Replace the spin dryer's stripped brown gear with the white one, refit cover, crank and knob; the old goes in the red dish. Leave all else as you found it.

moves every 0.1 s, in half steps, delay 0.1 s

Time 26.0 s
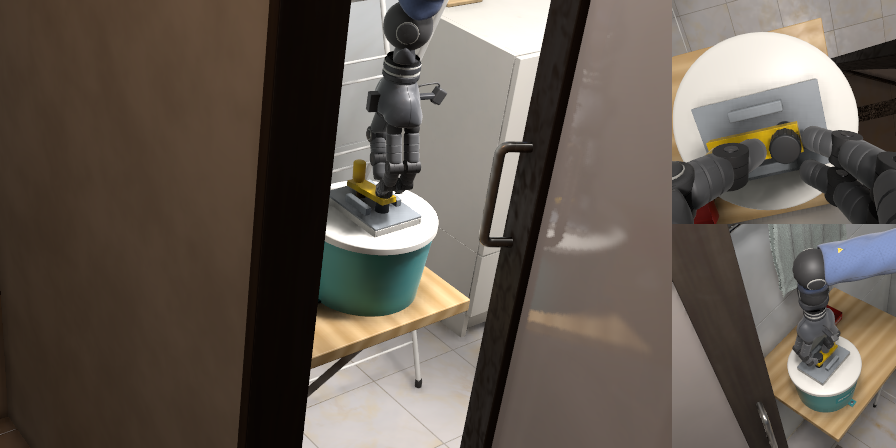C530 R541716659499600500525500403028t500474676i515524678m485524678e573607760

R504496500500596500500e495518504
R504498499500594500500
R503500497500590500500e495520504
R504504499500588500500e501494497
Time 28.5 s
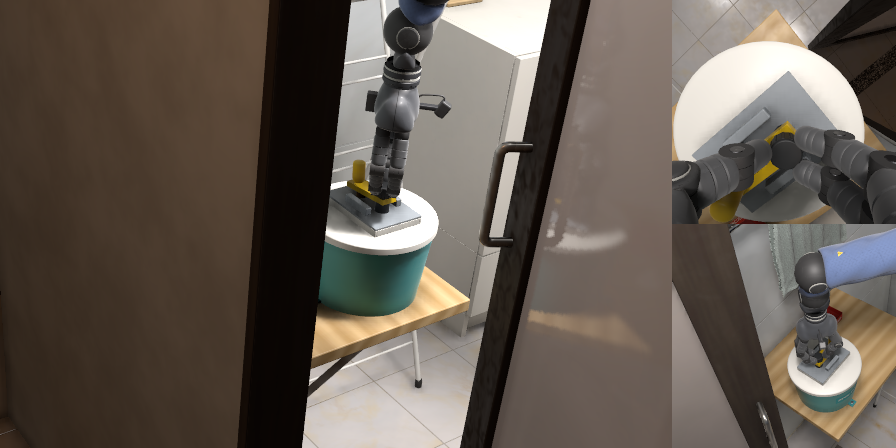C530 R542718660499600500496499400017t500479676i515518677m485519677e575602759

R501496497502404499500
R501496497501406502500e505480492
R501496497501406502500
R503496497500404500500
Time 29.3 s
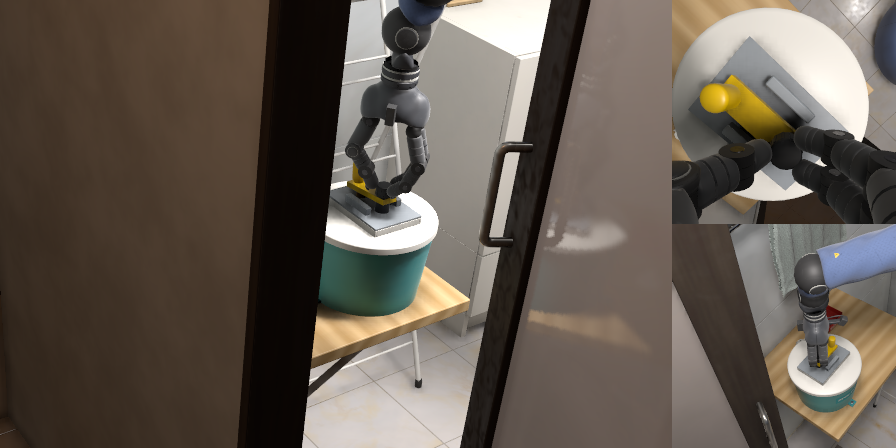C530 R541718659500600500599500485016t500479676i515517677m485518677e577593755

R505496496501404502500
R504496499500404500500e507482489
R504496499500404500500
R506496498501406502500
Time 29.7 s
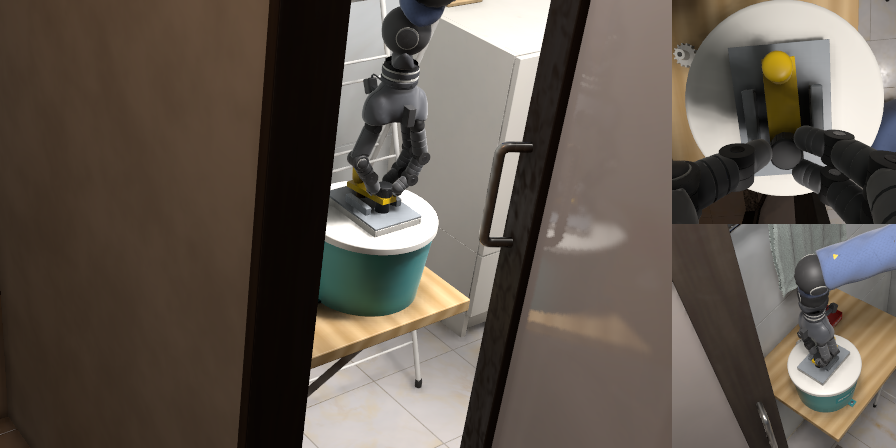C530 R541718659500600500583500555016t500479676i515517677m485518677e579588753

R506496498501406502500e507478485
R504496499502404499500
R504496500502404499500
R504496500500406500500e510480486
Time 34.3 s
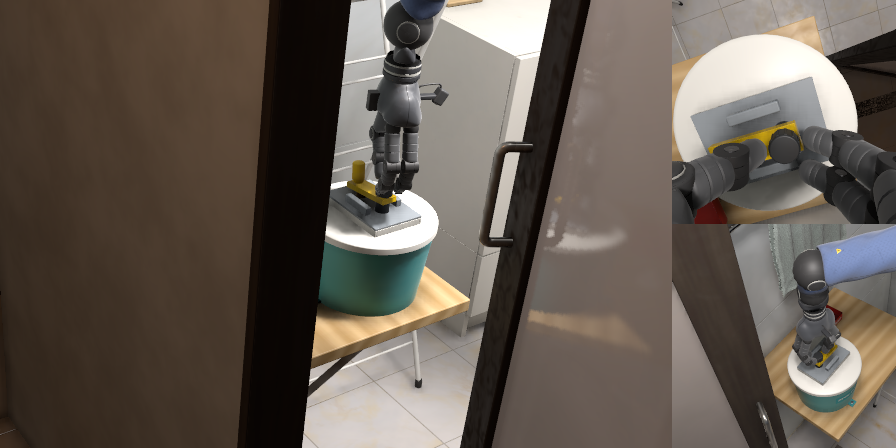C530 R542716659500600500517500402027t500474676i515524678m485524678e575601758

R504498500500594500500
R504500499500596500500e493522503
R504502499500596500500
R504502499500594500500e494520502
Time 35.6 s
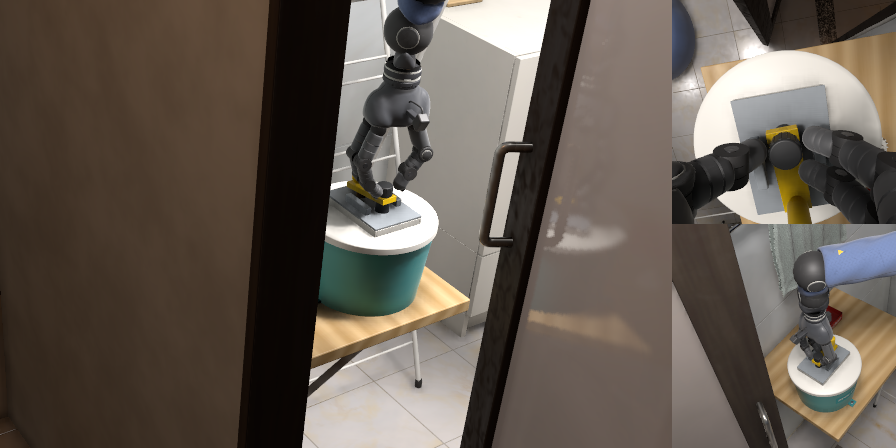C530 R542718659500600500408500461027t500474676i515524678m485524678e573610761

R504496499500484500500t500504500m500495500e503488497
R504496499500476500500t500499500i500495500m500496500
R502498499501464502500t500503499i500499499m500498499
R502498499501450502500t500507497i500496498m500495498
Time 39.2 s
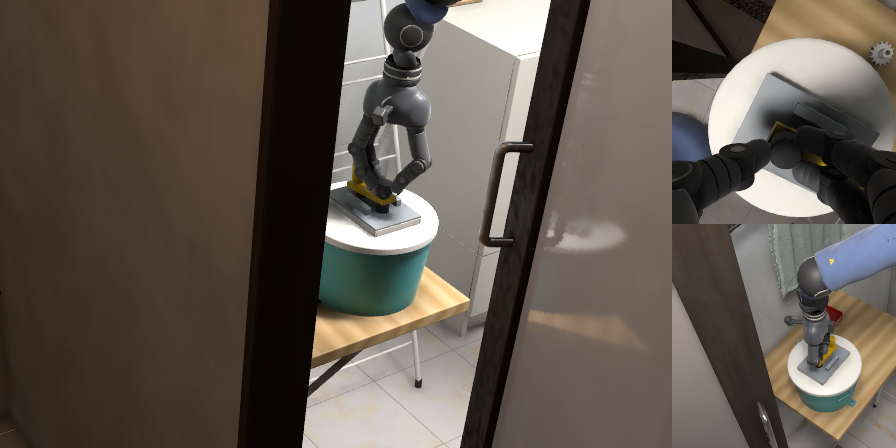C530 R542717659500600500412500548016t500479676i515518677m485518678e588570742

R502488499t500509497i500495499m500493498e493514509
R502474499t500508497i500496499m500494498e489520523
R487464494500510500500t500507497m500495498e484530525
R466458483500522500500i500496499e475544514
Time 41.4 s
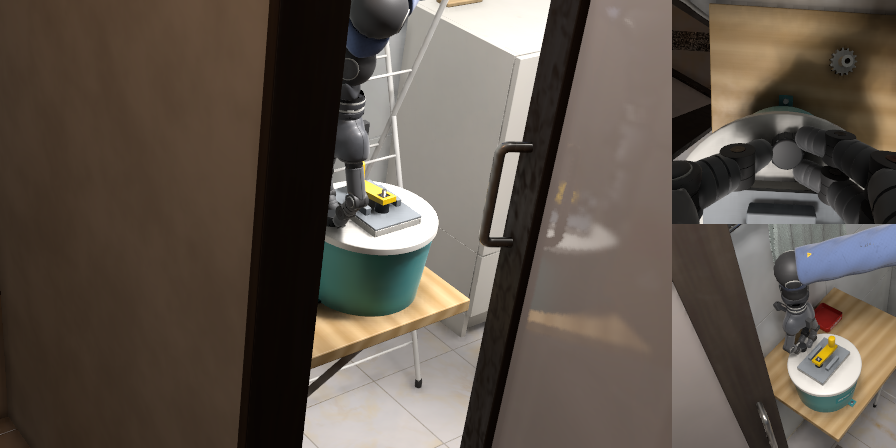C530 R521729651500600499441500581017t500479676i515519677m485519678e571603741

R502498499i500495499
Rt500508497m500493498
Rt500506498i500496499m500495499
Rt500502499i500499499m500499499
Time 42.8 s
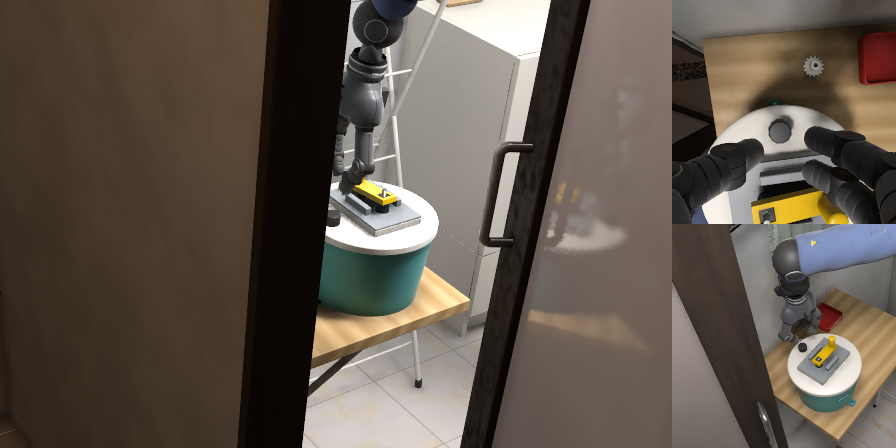C530 R522710653484599502460492591032t500472676i515526677m485527678e576591746

R545472552491558546500e518478536
R546492555489554545500e511486517
R545498552490550542500e506486493
R539500543492542535500e508474469
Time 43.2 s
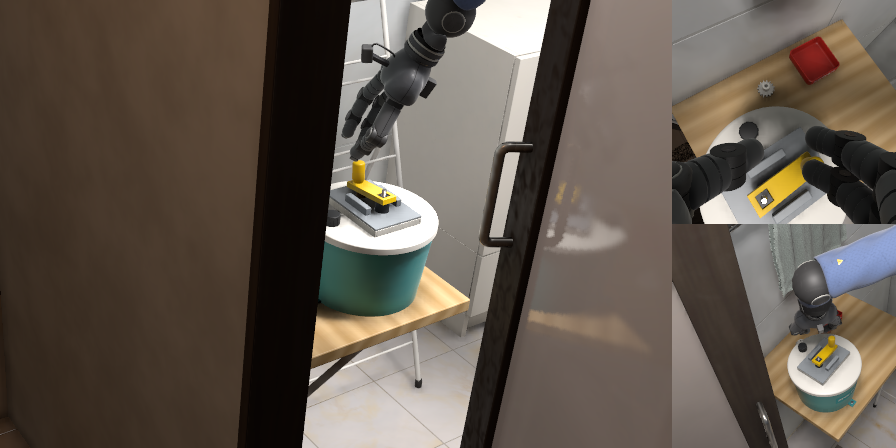C530 R531701665451587510509494599032t500472676i515527678m485527678e581583754

R528500530495530526500e513460455
R516498515499516513500e510470464
R508498505
R503498503502502499500
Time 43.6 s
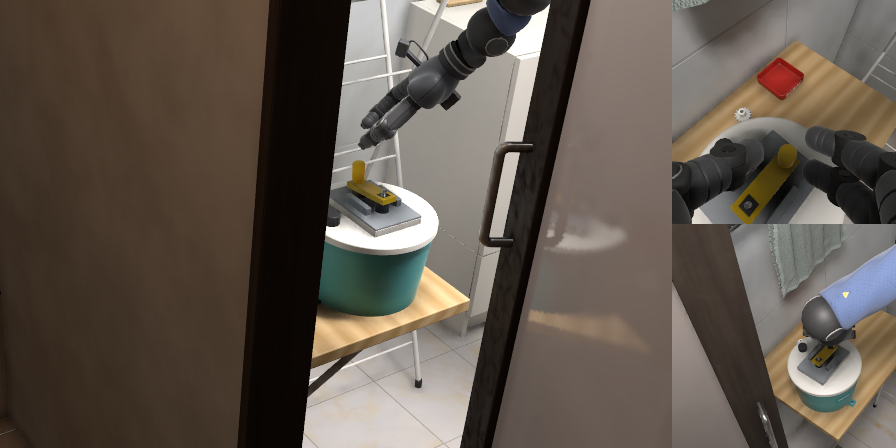C530 R535701671440579516527501596032t500472676i515527678m485527678e584577747

hold
R502498499t500498500i500502500m500502500
R500508500
R496520501
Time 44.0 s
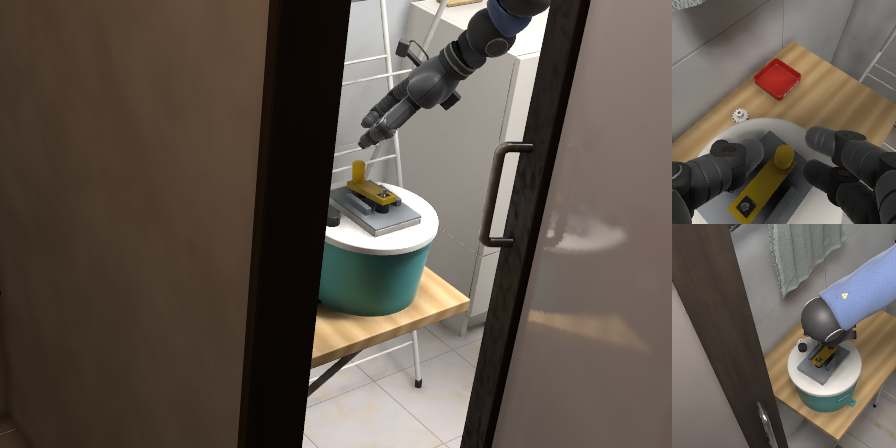C530 R535702671441579517528500596034t500471676i515528678m485528678e584577747

R491538505500502500500
R489550506
R495548504
R500538500
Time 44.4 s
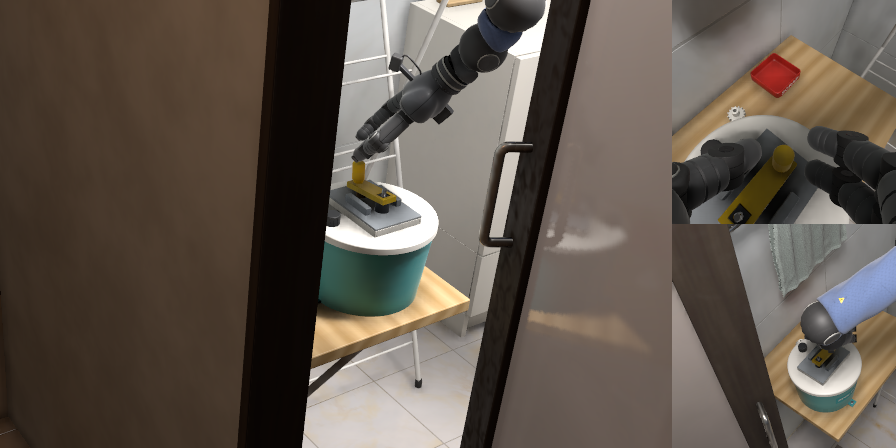C530 R533710672441579518529500596036t500470676i515529678m485529678e581582746

R504528499e490516491
R504520499e493514492
R504508499
hold
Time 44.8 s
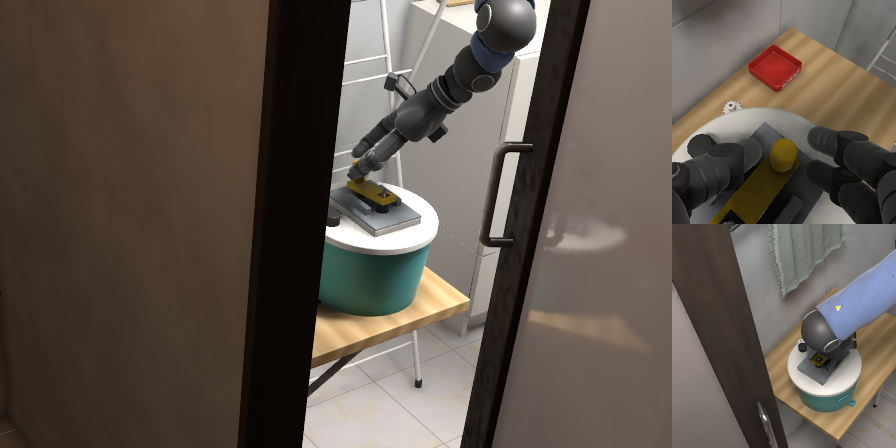C530 R533717672441579518529500596036t500470676i515529678m485529678e579586743

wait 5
R504496499
hold
hold
R504498499502500499500t500503500i500496500m500497500
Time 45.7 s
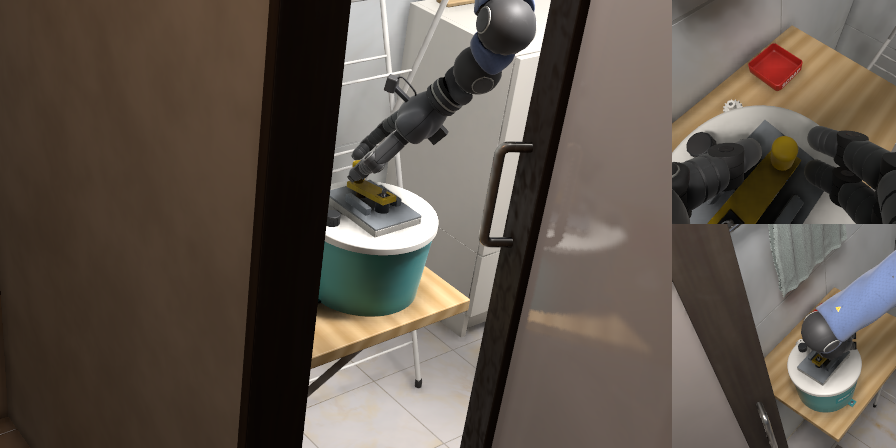C530 R533718672441579518529500596036t500470676i515529678m485529678e578586744

Rt500511500i500488500m500489500
Rt500512500i500487500m500489500
Rt500508500i500497499m500493500
Rt500503499i500496499m500497499
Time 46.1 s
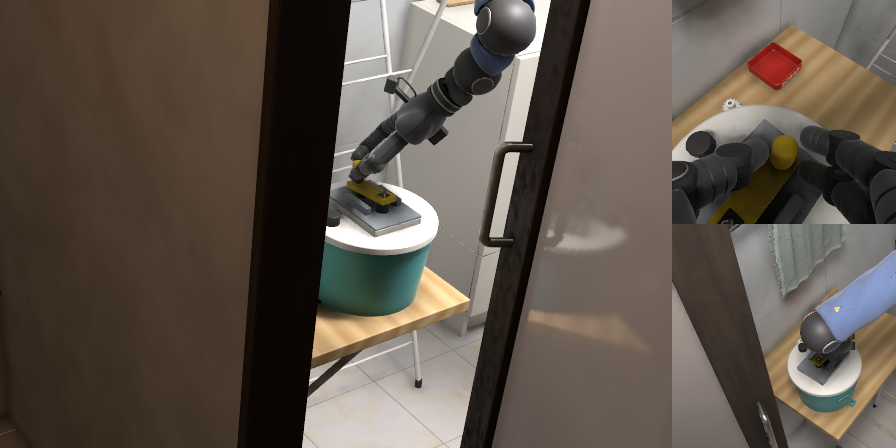C530 R533718672441579518529499596020t500478677i515520679m485521678e578586743

Rt500506497i500494497m500496498
Rt500510496i500489497m500493497
hold
Ri500490497
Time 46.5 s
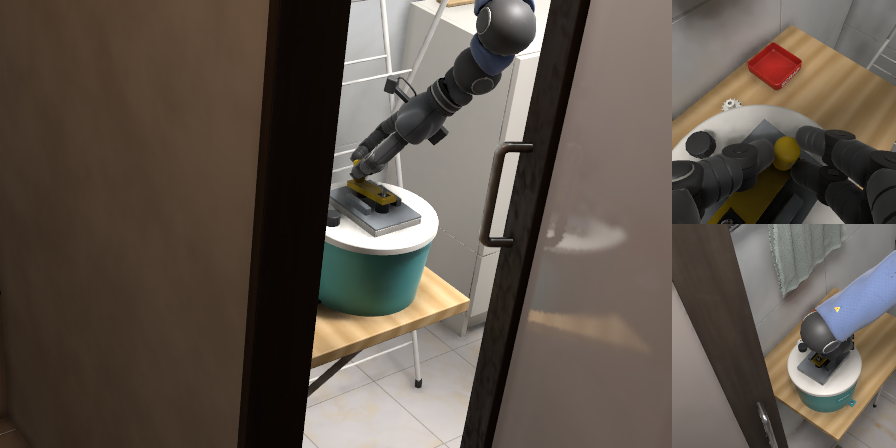C530 R533718672441579518529499596013t500481676i515518678m485516676e578586743

Rt500509497m500496499
hold
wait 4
R504494499501500504500t500506498i500492498m500499500
R505490496503500507500
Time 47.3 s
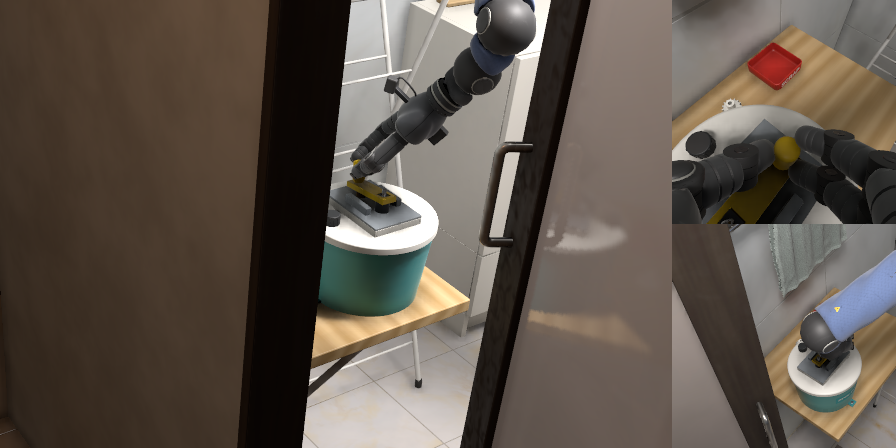C530 R533718672441579518529500596012t500482676i515518678m485515676e578586743

R505480496m500498500
R504468499
R504444500
R507426502500504500500t500508497i500491497m500497499e529446504
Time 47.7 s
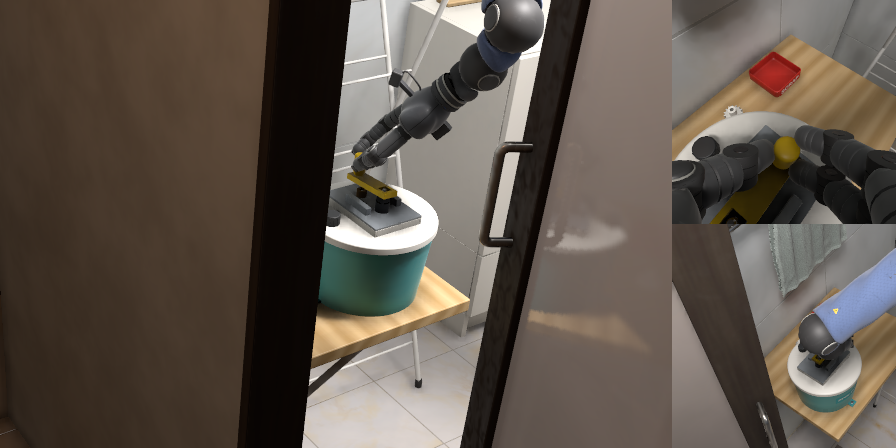C530 R533711672439577519529499596012t500481676i515518678m485515677e580582743

R533434515502510499500e541426485
R565454531502516499500t500509497m500496499e543426473
R579490541500520500500i500490497e535444461
R577524542500522500500t500510496i500489496m500495498e512478457
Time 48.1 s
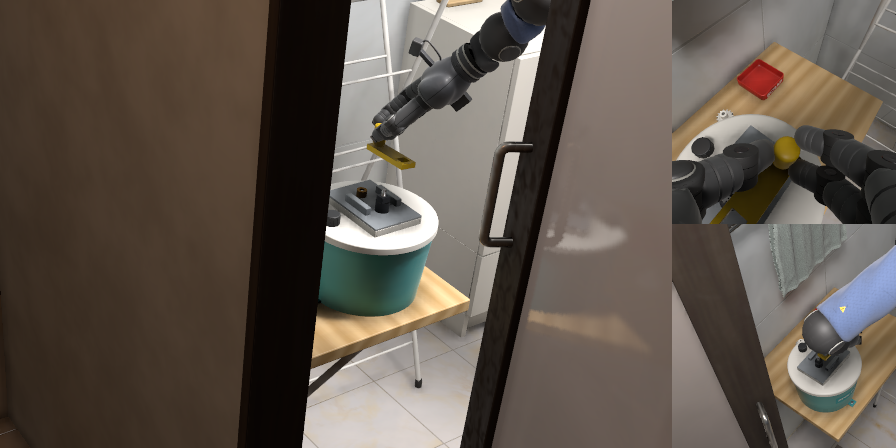C530 R542701677440577524537499593012t500482676i515518678m485515677e588569740

R554562529502518499500e481526454
R525588514502512499500t500511496e461556448
R510584503502508499500m500495498e462558455
R506564500500506500500e470548466
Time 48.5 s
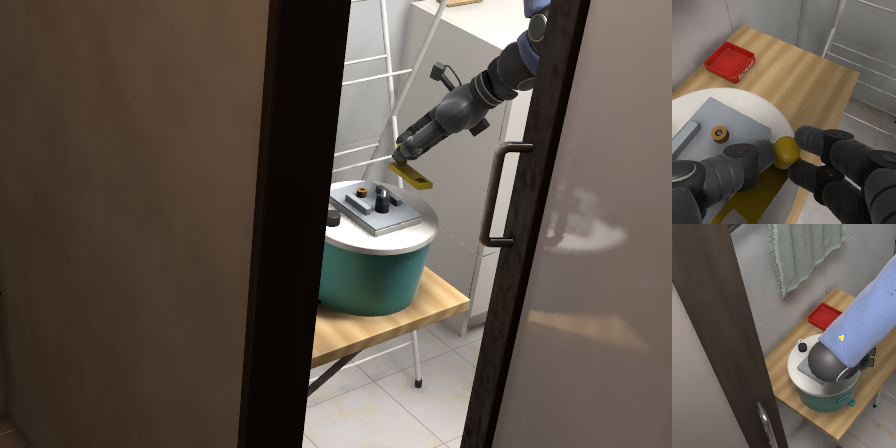C530 R552716683444576531547499588011t500482676i515518678m485514677e586571729

R506540500
R506524500t500509497m500496499
R504512499t500508497i500490497m500497499
Rt500507497i500492497m500498499
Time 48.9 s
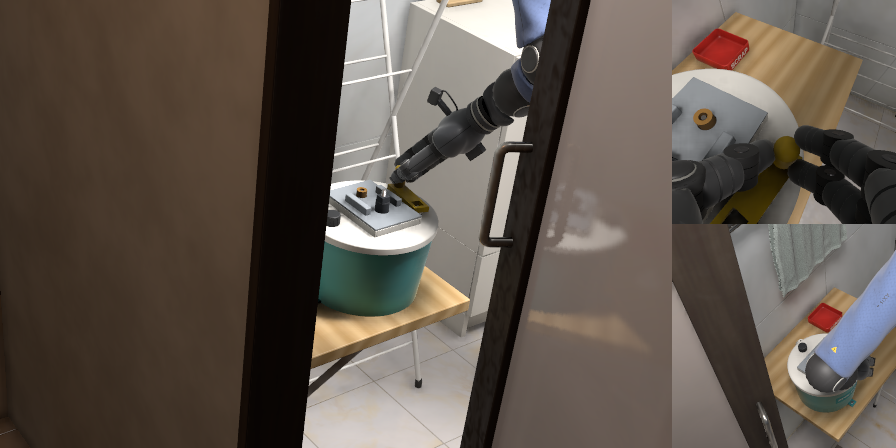C530 R552725683444576532549499587011t500482676i515517678m485514677e582578723

R502502499t500509497i500491498m500497499
Rt500510496i500491497m500496499
R502498499t500511496i500490497m500495499
hold
Rm500495498
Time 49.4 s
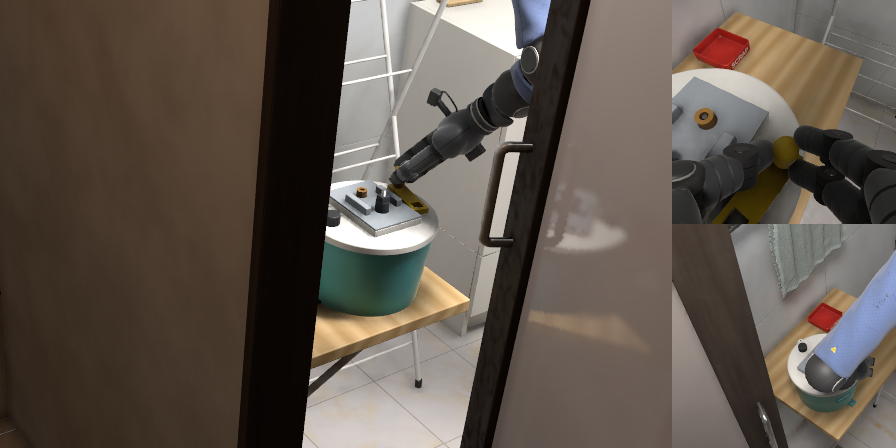C530 R552725683444576532549499587012t500481676i515517678m485515677e582578723

hold
R502496499
hold
R504498499
R504498499
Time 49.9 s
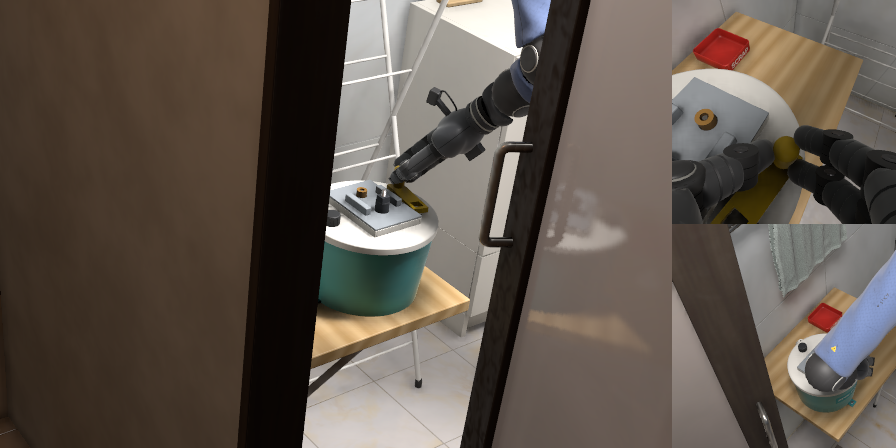C530 R552725683444576532549499587011t500482676i515517678m485514677e582578723

hold
hold
Rt500507497i500494498m500497499
R502500499t500501500i500499500m500499500
R503502501t500499500i500501500m500501500
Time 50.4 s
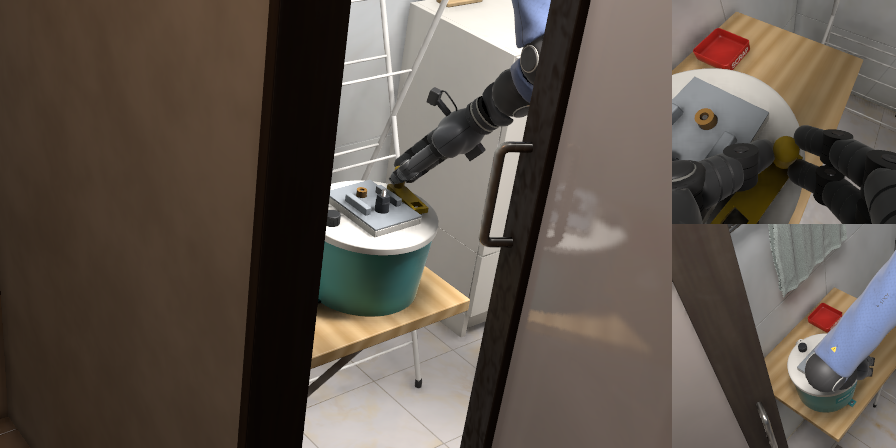C530 R552725682444576532549499587012t500481676i515517678m485514677e582578723

Rt500498500i500503500m500503500
Rt500497500i500504500m500505500
Rt500494500i500507500m500508501
Rt500491500i500509500m500510501
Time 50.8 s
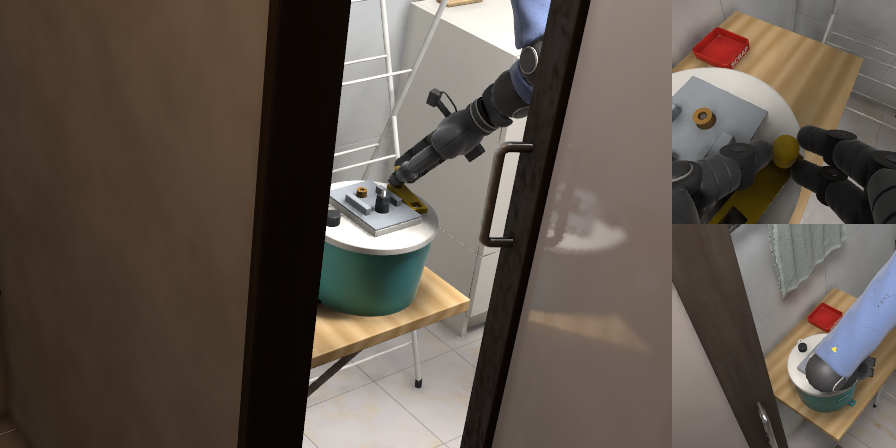C530 R552725683444577532549499587018t500478677i515521678m485518677e581578723

Rm500509501
hold
Ri500501500
hold
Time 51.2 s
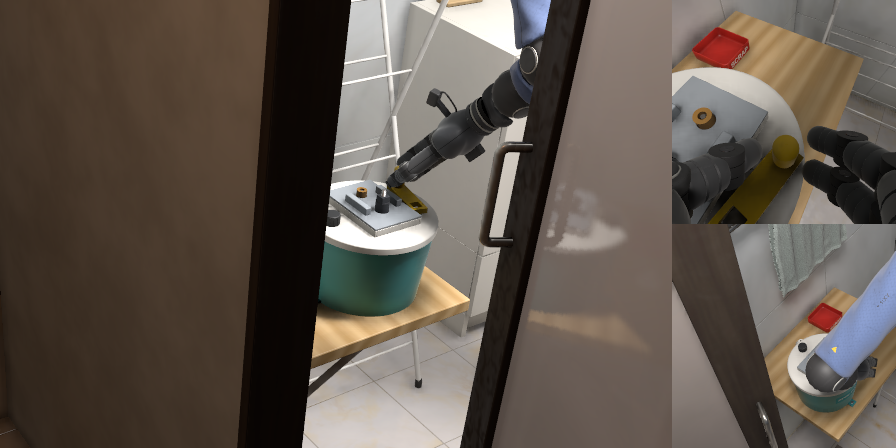C530 R552725683444576532549499587036t500470677i515529678m485528678e581578723

Rm500501500
R504496499
R504494499
R504486499
R502472499498500501500
R502452493491504503500
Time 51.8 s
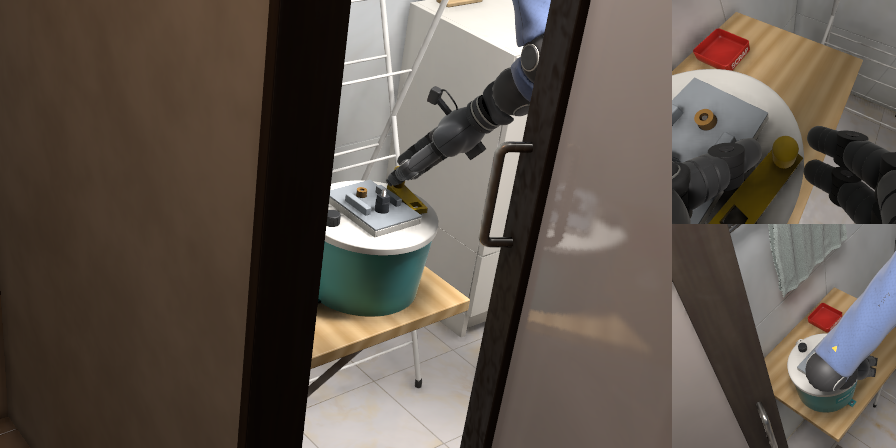C530 R552724683444577532549499587036t500470677i515529678m485528678e582578724

R499430481475512507500
R495428459459520511500e523470573
R491458424447524513500e506496549
R488494411445524512500e488524524
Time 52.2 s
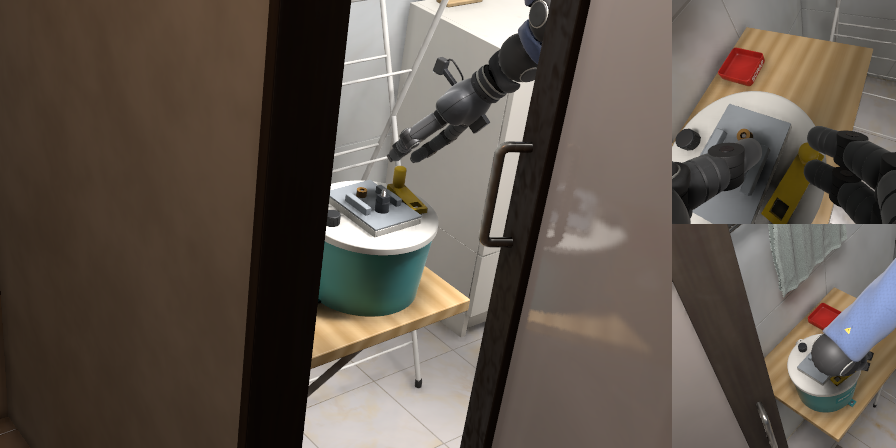C530 R551710676442579520557522579036t500470677i515529678m485528678e586570735

R489520431457520510500
R495524463472512506500
R501512487486504503500
hold
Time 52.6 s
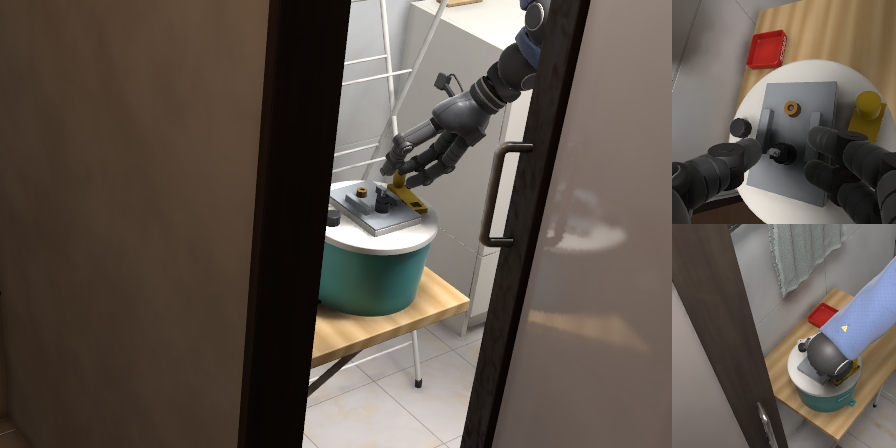C530 R548714663439579506565545561036t500470677i515529678m485528678e584575737

hold
R503498497
hold
hold
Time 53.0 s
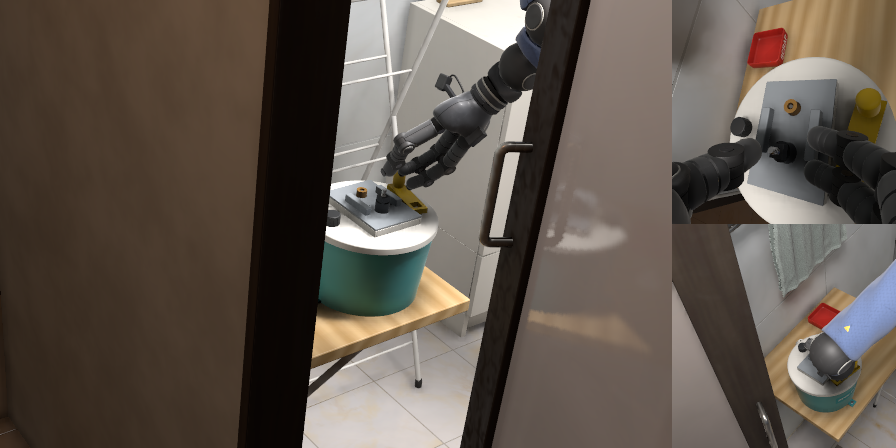C530 R549714663439579505565546561036t500470677i515529678m485528678e583576738

R502498499
R502498499
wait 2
R496502500498500490500t500494500i500506500m500507500
R487504499498500477500t500485500i500515500m500515500e485544574
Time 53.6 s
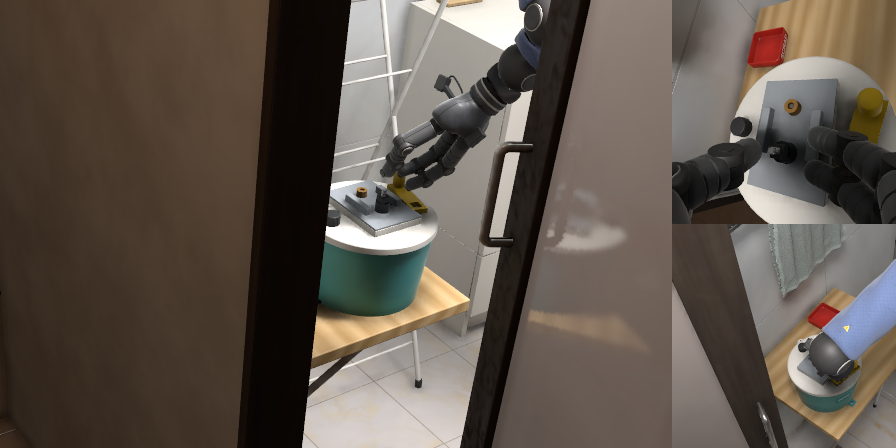C530 R548714663439579505565546561036t500470677i515529678m485528678e583576738

R475508503497500463500t500478500i500522500m500522500e479568599
R468514506495500453500t500480500i500520500m500520500
R465514504494500449500
R468516501493500447500i500506499
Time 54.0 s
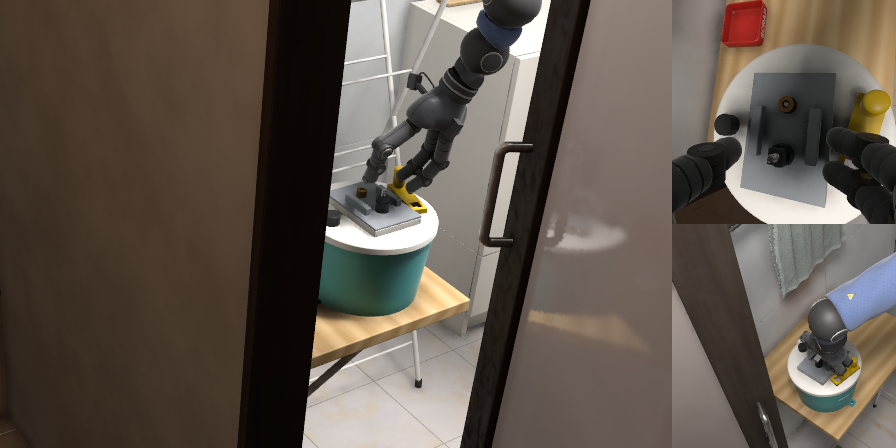C530 R544718663461592504575529560075t500450677i515548679m485548678e580586754

R474522499494498451500
R483528500496498461500e474570510
R494528500498500477500e477562507
R501526502e486538503
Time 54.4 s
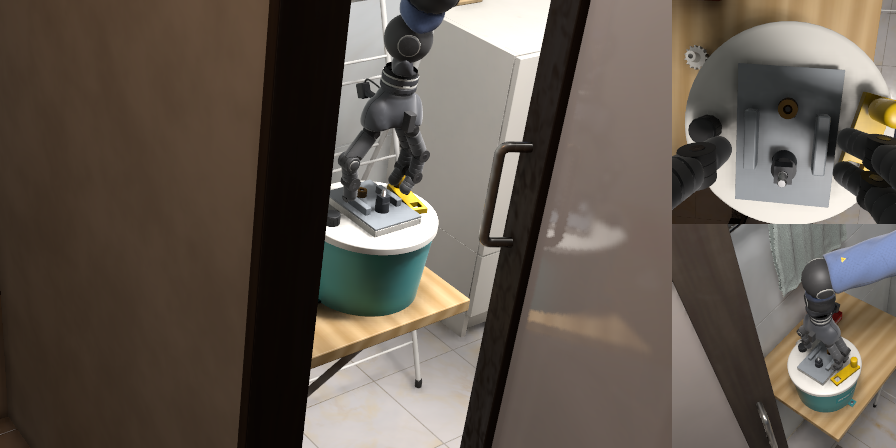C530 R538723663496600500580503560086t500445677i515553678m485554678e576598759

R504512499e494516500
hold
hold
hold
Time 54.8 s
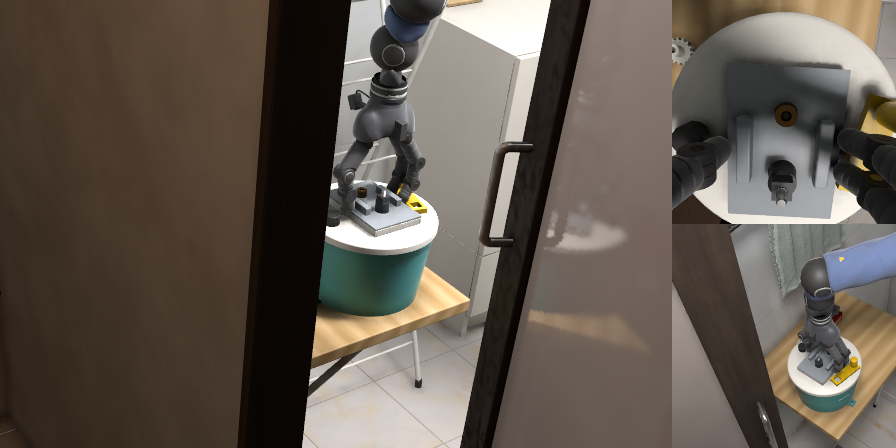C530 R538727664500600500580500559086t500444677i515554678m485554678e575602759

hold
hold
R503496501
hold
hold
R504496499
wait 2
Rt500505500i500495500m500495500
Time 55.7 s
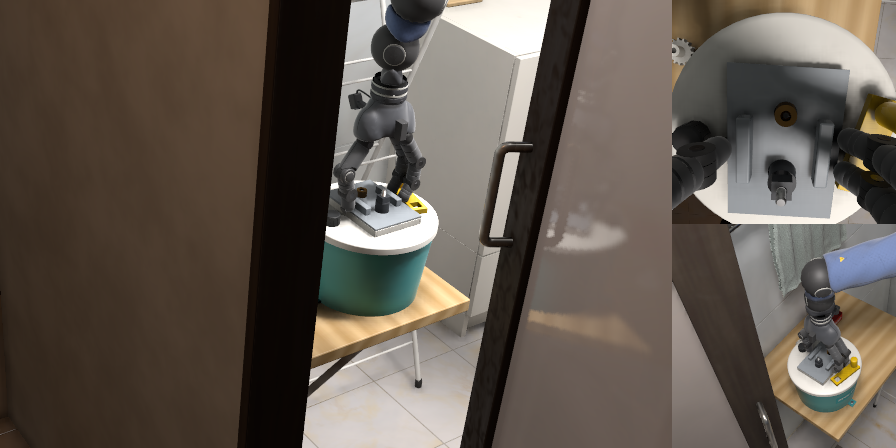C530 R538727664500600500580500559087t500444677i515554678m485554678e575602759

hold
Ri500495500m500495500
Rt500505500i500495500m500495500
Rt500505500i500495500m500495500
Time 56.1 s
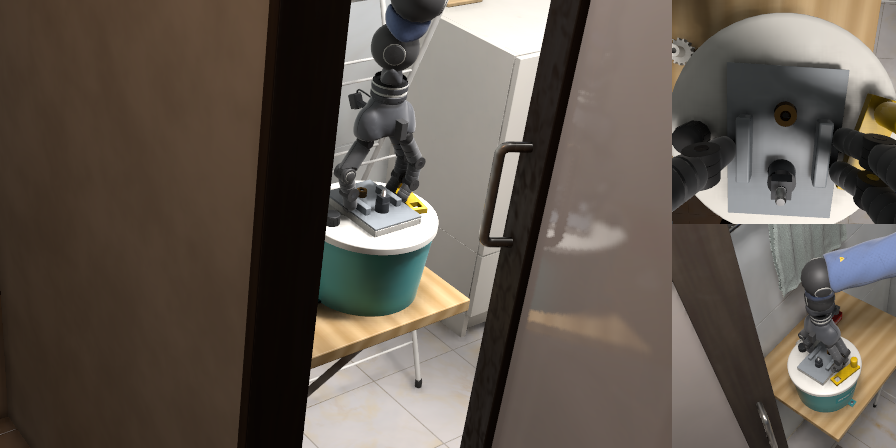C530 R538727664500600500580500559078t500449677i515549678m485550678e575602759

Rt500502499i500498500m500498500
Rt500508499i500494500m500495500
R502494499t500514498i500489499m500490499
R502480499t500515498i500488499m500489499
R504462499t500516498i500486499m500487499
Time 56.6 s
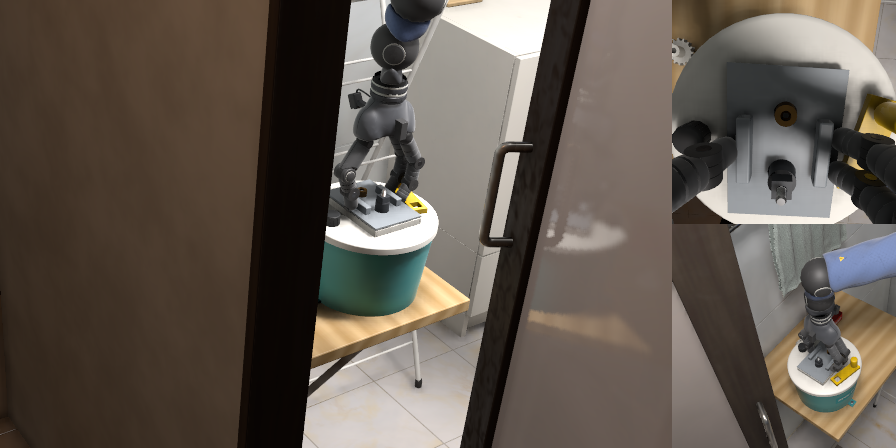C530 R538726664500600500580500559075t500451676i515548678m485549678e575602759

R504434500
R501414504i500485498
R483418528e520464520
R463436554
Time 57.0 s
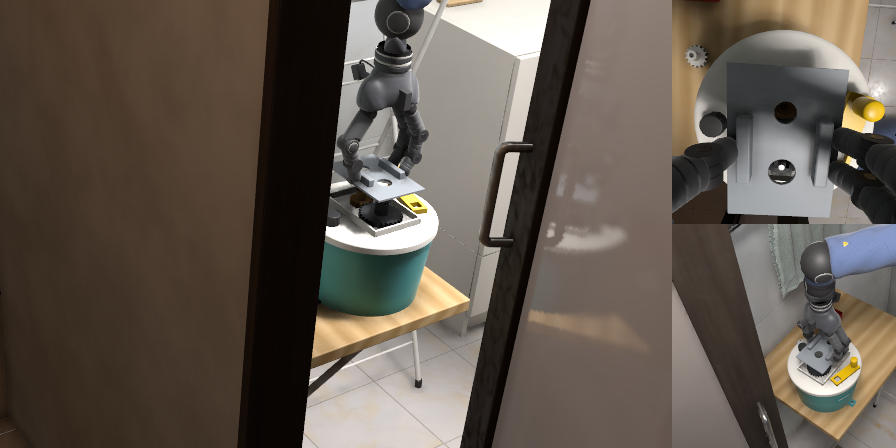C530 R538712665499600500580501560074t500451676i515548678m485548678e578596762

R447462575
R438482585
R433494589e511510541
R435500590e509510535
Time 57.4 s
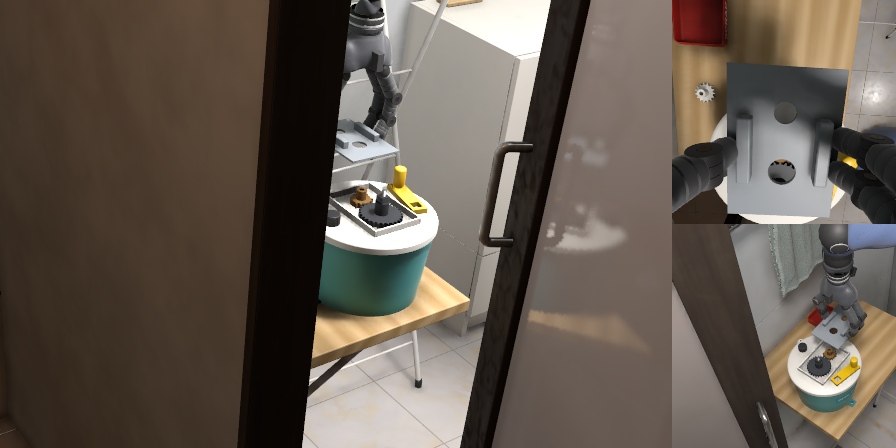C530 R523705685500600499580500560074t500451676i515548678m485548678e583594774

R438512587e503520531
R442530584e499528526
R448556573e492538518
R458578558e487546511
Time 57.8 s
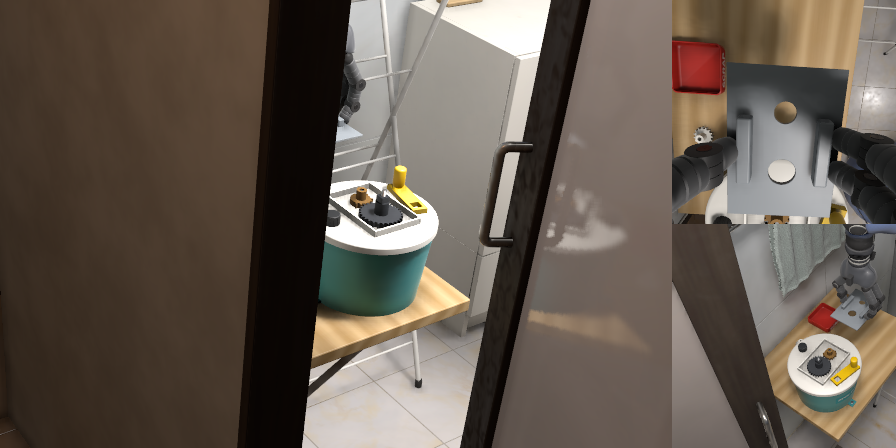C530 R509713703501600499580500560074t500451676i515548678m485548678e583599780

R473594538e482552503
R486604520e480556499
R495610508e478558491
R501614502e476562488
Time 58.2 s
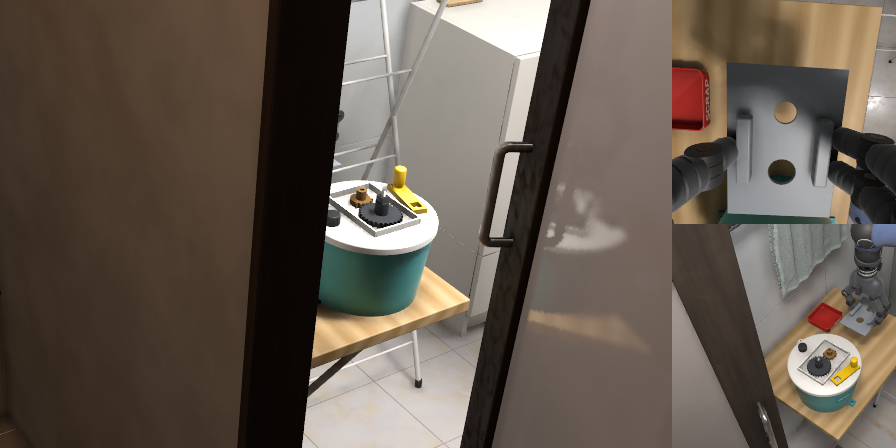C530 R505732710501600500580500560074t500451676i515548678m485548678e580607780

R503612497e477562485
R504608494e480564486
R505592496e484574497
R505574496e487582505
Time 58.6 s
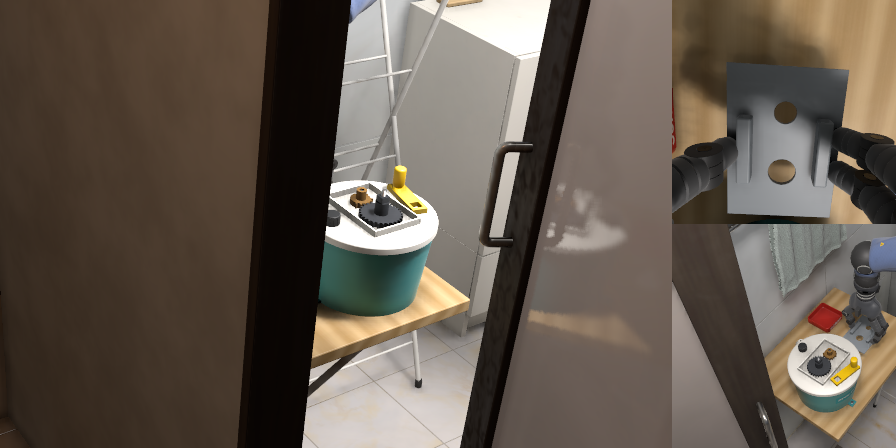C530 R505757710500600500580499560074t500451676i515548678m485548678e576619778

R504550499e492568507
R504530499e494546502
R503512497
hold
